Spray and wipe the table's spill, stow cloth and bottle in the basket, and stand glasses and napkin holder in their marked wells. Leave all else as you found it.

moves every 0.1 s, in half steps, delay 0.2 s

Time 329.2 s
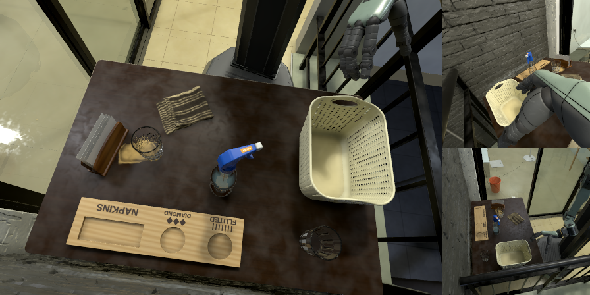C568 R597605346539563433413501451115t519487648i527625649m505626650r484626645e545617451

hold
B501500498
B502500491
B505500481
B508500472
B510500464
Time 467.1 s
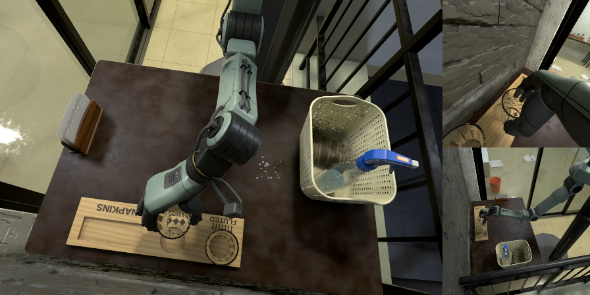C568 R480643258503593464400500493061t520514648i528595650m505594650r484588645e518611366

R497502491498502499500
R500498500
hold
hold
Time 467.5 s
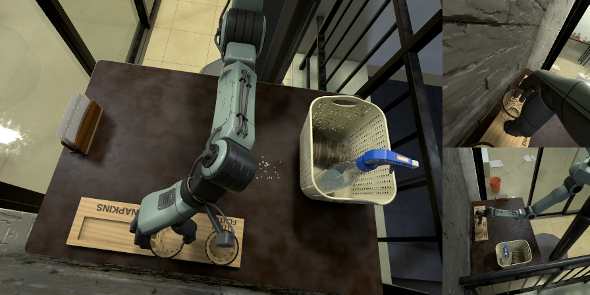C568 R478645252502593463400500496061t520514648i528595650m505594650r484588645e518608363

R500510500
R497522501
R497526501
R497524501t501514499i499491499m501495499
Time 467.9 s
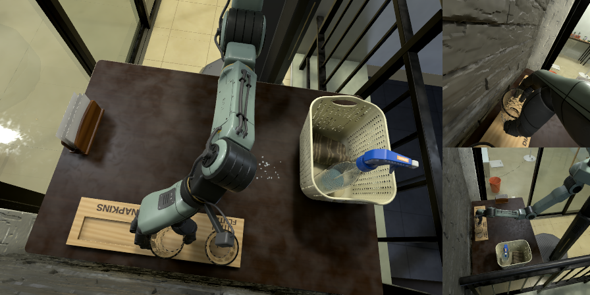C568 R478646252502593463400500496061t520514648i528595650m505594650r484588645e518608363

R499516502t500506500i500496500m500498500
Rt500499500i501500500m499500500
Ri500501500m500501500r500501500
R500502500500500500500i500501500m500501500
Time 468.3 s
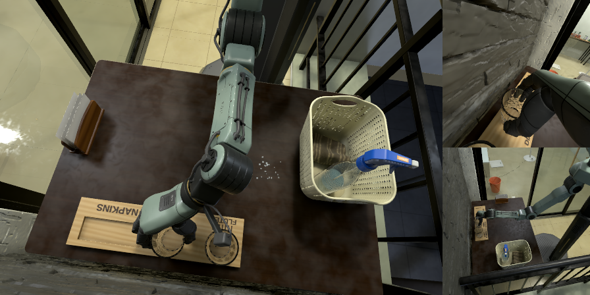C568 R477650252502593463400500496062t520513649i528595650m505594650r484588645e518609364

Rt500499500i499501500m500502500r500502500
Rt500498500i500502500m500502500r500503500
Rt500495500i500506500m500506500r500507500
Rt500493500i500509500m500509500r500513500
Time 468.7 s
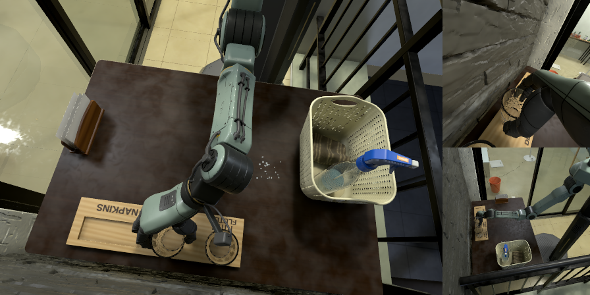C568 R477651252502593463400500496066t520511649i527597650m505596650r484590645e518609364

Ri500508500m500509500r500515500
Rt500497500
hold
hold
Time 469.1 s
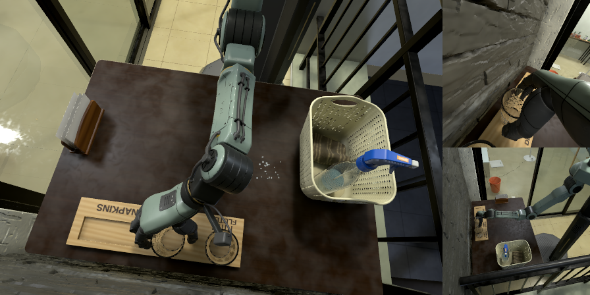C568 R477651252502593463400500496082t520505649i528606650m505606650r484606646e518609364

Rt500501500
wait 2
R501476509
R500454519t500501500i500499500m501499500r500499500
R495448528
R489454536502500501500
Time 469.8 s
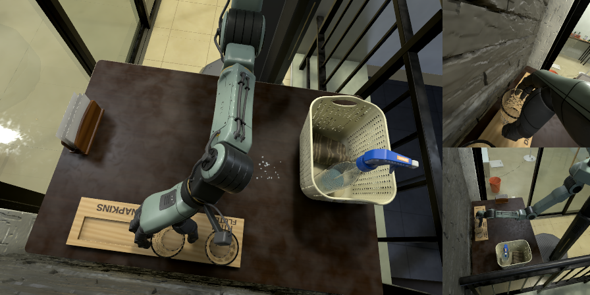C568 R477647254502593462400500496081t520506648i528606650m505606650r484607645e518610365

R474460549506500500500
R457468564513502500500
R441470569516502501500
R432472571519504500500
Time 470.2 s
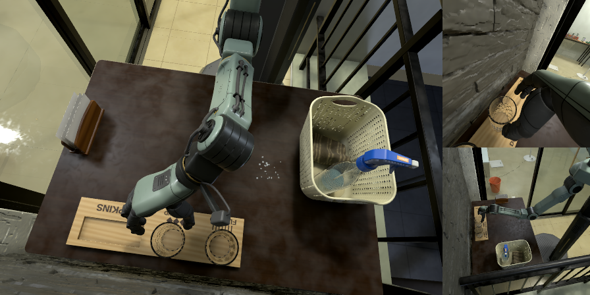C568 R473637263501594465400500496080t520506648i528606650m506606650r484606645e515614369

R426476569521504498500
R421478563523504499500
R418480562523506499500
R418484562521508498500
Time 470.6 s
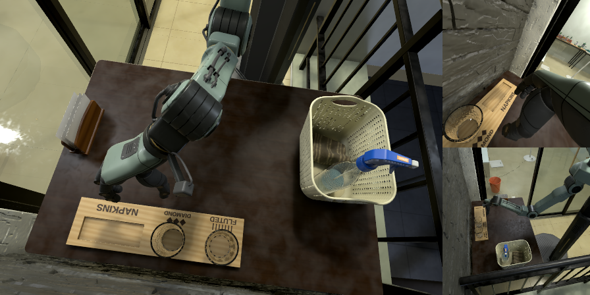C568 R458631279501598478400501499080t520506648i528606650m506606650r484606645e508613371

R418490562521506498500
R417496564521506498500
R419500565521506498500
R421502565519506500500
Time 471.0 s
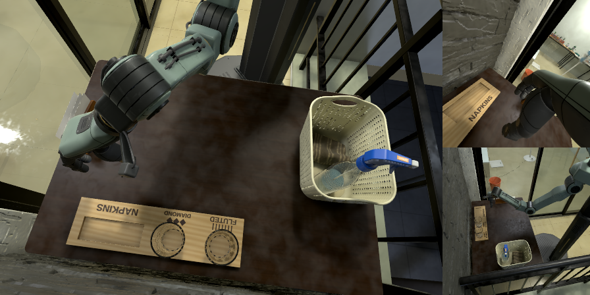C568 R443629292502600493400502503080t520506648i528606650m506606650r484606645e501611370

R422508568519506500500
R424512568518506497500
R430516568515506498500
R437520566515506500500
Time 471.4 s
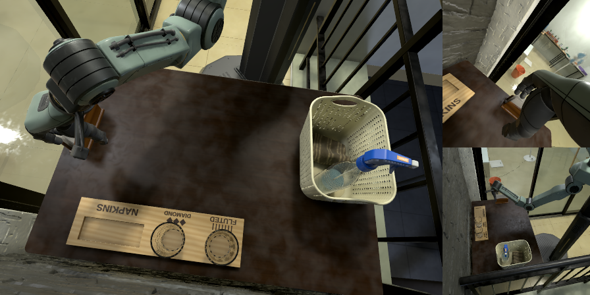C568 R423630309504600509400503509080t520506648i528606650m506606650r484606645e489608373

R452520554513504500500
R467514538509504499500
R486508519
R496502505
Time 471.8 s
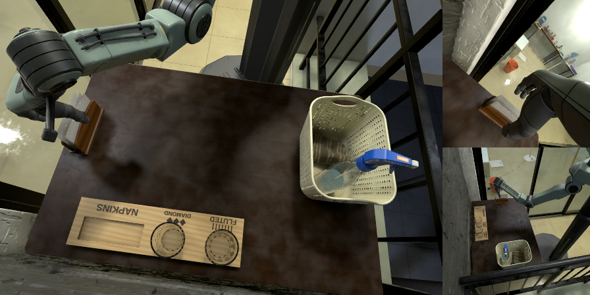C568 R411634323506598519401504513080t520506648i528606650m506606650r484606645e484609377

hold
hold
R501520504502500501500
R501542509
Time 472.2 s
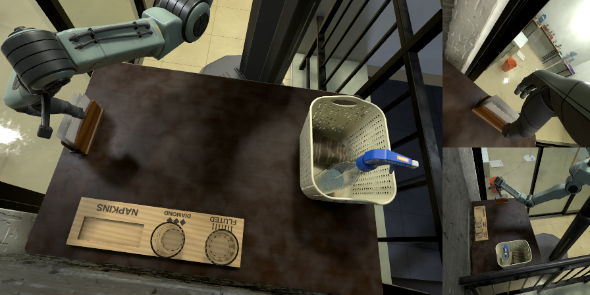C568 R409635324506598520401504514080t520506648i528606650m506606650r484606645e484609377

R503556511
R502560513t500503500i500498500m500498500r500498500
R502558513t500506500i500495500m500495500r500495500
R503554511t500509500i500491500m500492500r500492500
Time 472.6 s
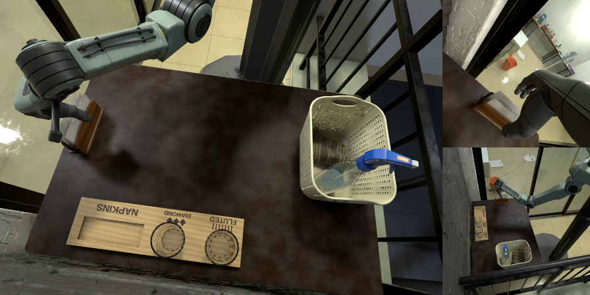C568 R410644326506598521401503514080t520506648i528605650m506606650r484606645e486613381

R503546509t500511500i500490500m500490500r500490500
R502534507t500511500i500489500m500489500r500489500
R501518503t500510500i500489500m500489500r500489500
Rt500509500i500489500m500489500r500489500
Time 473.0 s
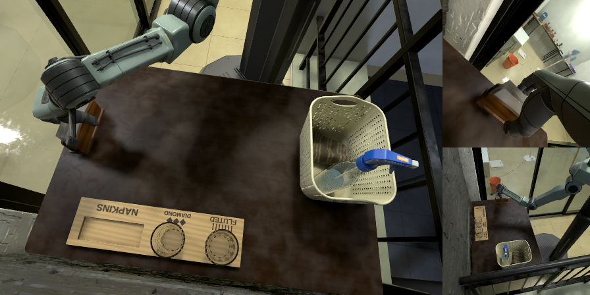C568 R410655329506598521401503514060t520517649i528596650m506596650r484597646e488616384

Rt500509500i500489500m500489500r500489500
Rt500502500i500495500m500495500r500495500
Rt500497500i499500500r500495500
Rt500506499i499496499r500496500
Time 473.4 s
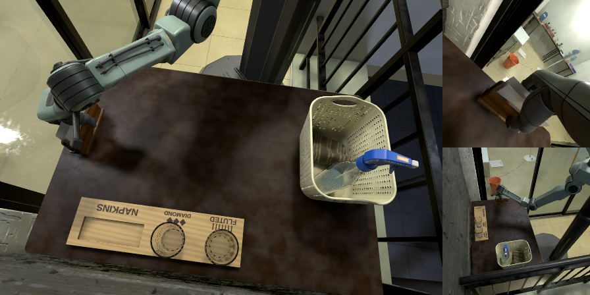C568 R410657329506598520401503514038t520526649i528583650m506583650r484583646e488616384

Rt501515497i500492498m500497499
Rt501521495i500488497m500495498r500496499
Rr500495499
Rt501520496i500487497m500494498
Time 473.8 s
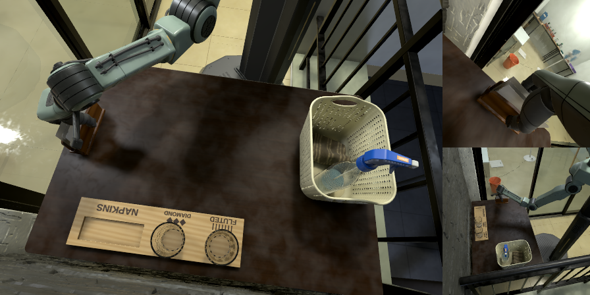C568 R410657329506598520401503514037t520526648i527582650m506582650r484581646e488616385

Rt500520496
hold
Rm500495499
hold
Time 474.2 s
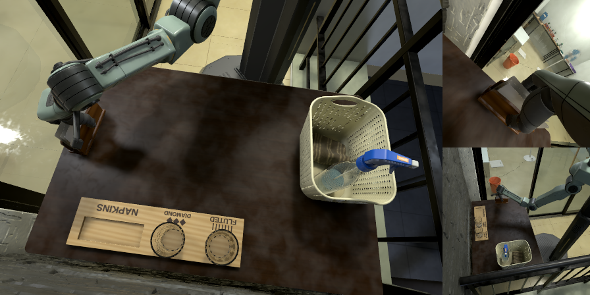C568 R410657329506598520401503514036t521527649i527582650m505581649r484580646e488616385

R500496500
R502480501
R501464496500498500500
R510462476500488500500
R519470453500478500500
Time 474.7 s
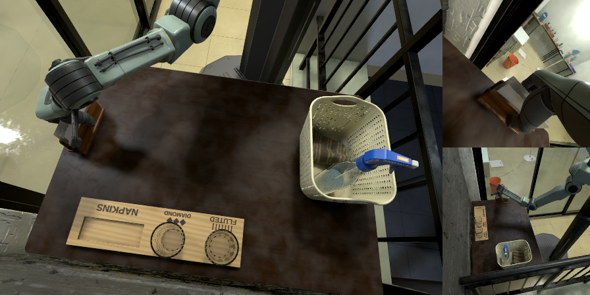C568 R410653329506598520401503513036t521527649i527582650m505581650r484579646e488616384

R524474436500470500500
R528474431500464500500
R527478435500462500500
R525482441500464500500
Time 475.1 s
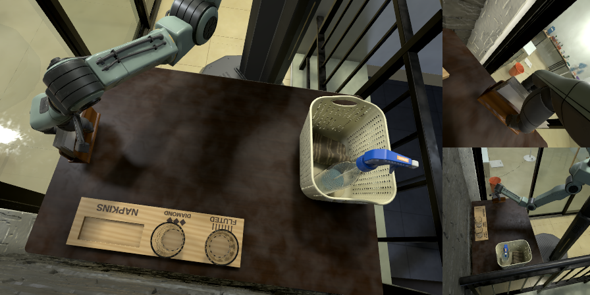C568 R414647318502598521400503495036t521527649i527582650m505581650r484579646e489614381

R524484443500464500500
R524486445498464499500
R524490449498464499500
R524492451498464499500t499520495r501495498
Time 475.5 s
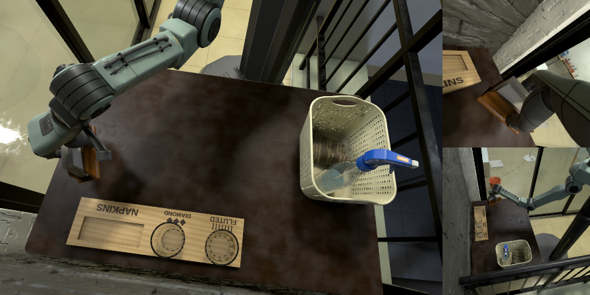C568 R420643303495598521407503464036t521527649i527582650m505581650r484579646e491612376

R521494452498464499500
R521496452498464499500
R521498452498464499500t498521495r500497499
R521498452498464499500
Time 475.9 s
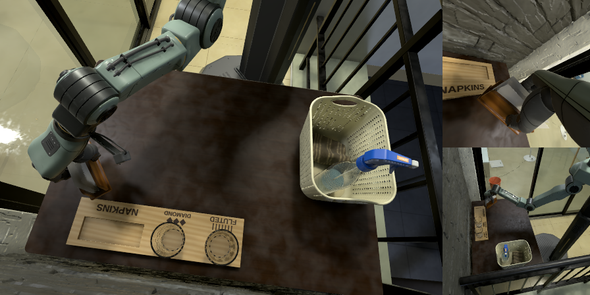C568 R425642293490598520419504442036t521526649i527581650m505581650r484579645e492611375

R521500454500462500500
R521502454500462500500
R521504452498464499500
R522506450498464499500
